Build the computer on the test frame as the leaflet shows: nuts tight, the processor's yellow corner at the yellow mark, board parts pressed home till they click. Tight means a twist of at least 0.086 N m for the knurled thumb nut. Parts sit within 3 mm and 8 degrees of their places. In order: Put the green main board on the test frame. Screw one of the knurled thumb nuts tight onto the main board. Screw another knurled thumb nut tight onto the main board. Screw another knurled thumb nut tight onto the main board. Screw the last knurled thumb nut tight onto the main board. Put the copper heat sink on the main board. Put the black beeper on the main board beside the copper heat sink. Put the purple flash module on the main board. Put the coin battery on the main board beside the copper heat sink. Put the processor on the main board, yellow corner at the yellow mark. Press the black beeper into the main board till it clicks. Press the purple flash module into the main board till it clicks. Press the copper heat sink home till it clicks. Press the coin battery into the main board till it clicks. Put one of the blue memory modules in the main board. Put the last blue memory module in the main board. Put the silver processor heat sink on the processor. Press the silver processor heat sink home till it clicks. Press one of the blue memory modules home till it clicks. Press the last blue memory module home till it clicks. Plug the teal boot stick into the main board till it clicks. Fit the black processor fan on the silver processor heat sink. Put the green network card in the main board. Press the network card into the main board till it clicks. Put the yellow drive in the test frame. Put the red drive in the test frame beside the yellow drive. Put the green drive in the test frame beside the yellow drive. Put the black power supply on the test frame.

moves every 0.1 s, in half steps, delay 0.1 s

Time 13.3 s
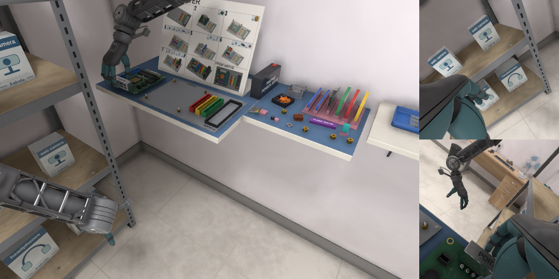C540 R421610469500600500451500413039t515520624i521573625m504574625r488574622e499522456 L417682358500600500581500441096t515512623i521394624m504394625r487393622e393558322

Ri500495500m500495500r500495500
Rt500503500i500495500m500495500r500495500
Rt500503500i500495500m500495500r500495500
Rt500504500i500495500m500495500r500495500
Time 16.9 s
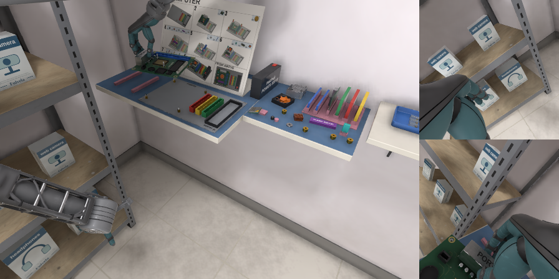C540 R448585471501600498404501527017t516529624i521562625m503560625r488557622e552501448 L417682358500600500581500441096t515512623i521394624m504394625r487393622e393559322

R548498504499570498500
R548498504500572500500
R548498504500572500500
R548498504498572499500
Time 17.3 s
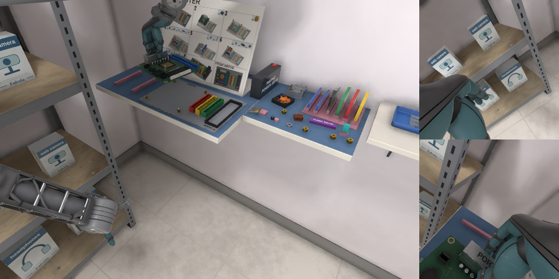C540 R458585471500600497429502571017t516529624i521562625m503560625r488558622e559502441 L417682358500600500581500441096t515512623i521394624m504394625r487393622e393559322

R548498506498570499500
R548500504498570499500
R549510503498570499500e501506496
R548522504498570501500
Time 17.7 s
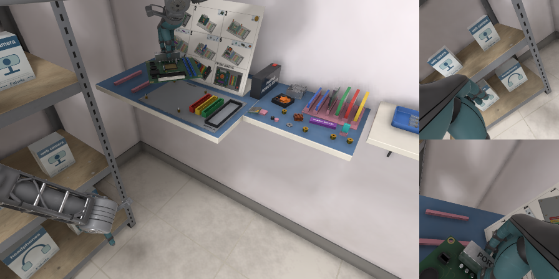C540 R468585472498600497473503596017t516529624i521562625m503560625r488558622e561503439 L417682358500600500581500442096t515512623i521394624m504394625r487393622e393558322

R548542504498570501500
R549562503498570499500
R543570501498564499500
R537568501500554500500
